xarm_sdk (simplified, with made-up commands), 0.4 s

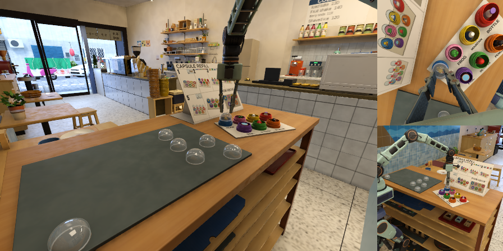R 564 -310 85, 1 -1 -100, -85 -53 0, 27. Base. Camera 135 304 272, 69 -63 -35, -67 -74 1
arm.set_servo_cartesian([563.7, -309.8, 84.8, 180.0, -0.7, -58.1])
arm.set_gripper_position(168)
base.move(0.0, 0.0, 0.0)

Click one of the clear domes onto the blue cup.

arm.set_servo_cartesian([563.7, -309.7, 80.6, 179.9, -0.6, -58.0])
arm.set_gripper_position(111)
base.move(-0.2, 0.0, 0.0)
